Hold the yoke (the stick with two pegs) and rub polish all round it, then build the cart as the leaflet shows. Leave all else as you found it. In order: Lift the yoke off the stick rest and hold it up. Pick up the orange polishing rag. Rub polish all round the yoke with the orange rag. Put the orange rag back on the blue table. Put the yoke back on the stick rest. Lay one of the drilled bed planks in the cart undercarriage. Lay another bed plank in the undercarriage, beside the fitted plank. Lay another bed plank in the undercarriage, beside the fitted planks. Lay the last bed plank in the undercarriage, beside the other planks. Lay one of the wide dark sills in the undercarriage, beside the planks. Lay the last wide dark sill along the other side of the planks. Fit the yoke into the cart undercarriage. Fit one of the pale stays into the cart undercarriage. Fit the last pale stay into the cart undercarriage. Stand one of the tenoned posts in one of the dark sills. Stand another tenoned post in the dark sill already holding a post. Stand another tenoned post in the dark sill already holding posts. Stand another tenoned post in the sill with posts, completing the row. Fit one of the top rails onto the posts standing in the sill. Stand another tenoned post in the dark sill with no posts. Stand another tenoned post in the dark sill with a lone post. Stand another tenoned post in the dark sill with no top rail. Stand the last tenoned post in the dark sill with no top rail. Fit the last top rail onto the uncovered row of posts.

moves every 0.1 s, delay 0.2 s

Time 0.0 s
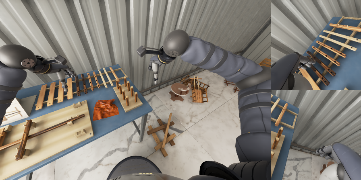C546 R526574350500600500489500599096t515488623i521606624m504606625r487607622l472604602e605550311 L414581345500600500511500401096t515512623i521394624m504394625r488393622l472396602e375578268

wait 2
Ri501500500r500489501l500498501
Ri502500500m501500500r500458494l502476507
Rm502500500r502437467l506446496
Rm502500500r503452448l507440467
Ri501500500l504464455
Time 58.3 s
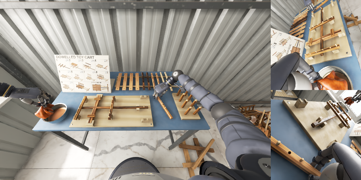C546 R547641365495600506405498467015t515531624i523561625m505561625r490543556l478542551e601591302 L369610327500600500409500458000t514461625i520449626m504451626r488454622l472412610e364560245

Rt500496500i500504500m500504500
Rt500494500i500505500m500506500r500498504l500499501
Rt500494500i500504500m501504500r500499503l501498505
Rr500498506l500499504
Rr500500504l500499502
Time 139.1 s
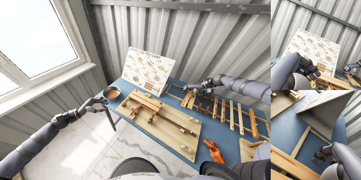C546 R606636370500600500423500564045t515514625i524574625m506574625r490540566l478539559e628555286 L458611326595532504491538408020t515471624i521436626m504436625r488435622l472433610e379602231

R493505504t500508499
R493502505
R494499503
R497494501t501504500
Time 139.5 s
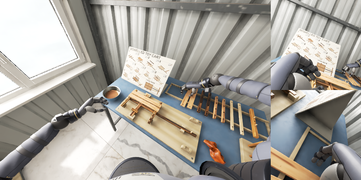C546 R603637371500600500423500563041t514519624i524574625m506574625r490540566l478539559e627556287 L458611326595532504491538408020t515471624i521436626m504436625r488435622l472433610e379602231

R501489499
R504485497500500500500t500499500
R504488496t500497500
R502494498
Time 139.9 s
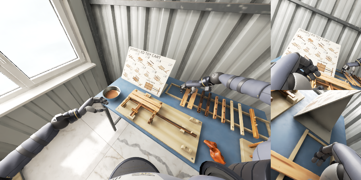C546 R603632371500600500423500564038t515522624i524574625m506574625r490540566l478539559e628554286 L458611326595532504491538408020t515471624i521436626m504436625r488435622l472433610e379602230

hold
hold
hold
R501508499500496500500
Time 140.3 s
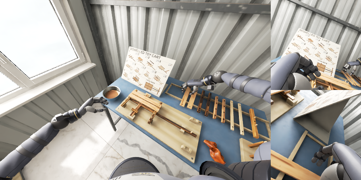C546 R604631370500600500423500563040t515519624i524574625m506574625r490540566l478539559e628554284 L458611326595532504491538408020t515471624i521436626m504436625r488435622l472433610e379602230

R502516499500493500500
R502518500500494500500
R501515500
R500509499e498501503
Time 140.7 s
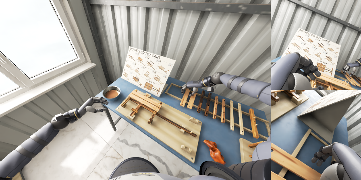C546 R604637370500600500418500557040t515519624i524574625m506574625r490540566l478539559e627557287 L458611326595532504491538408020t515471624i521436626m504436625r488435622l472433610e379602230

hold
hold
R500500500t500503500i500497500m500496500
Rt500504500i500496500m500495500
